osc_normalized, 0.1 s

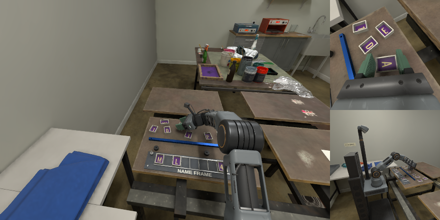R 657 179 43, 25 78 -58, 95 -31 0, 52. Base. Head 9 37. Camera 26 180 628, 78 12 -61, 15 -99 0

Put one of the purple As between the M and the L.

[-0.071, 0.015, 0.041, 0.001, 0.000, 0.013, -0.05, 0.000, 0.000, 0.000, 0.000, 0.000]
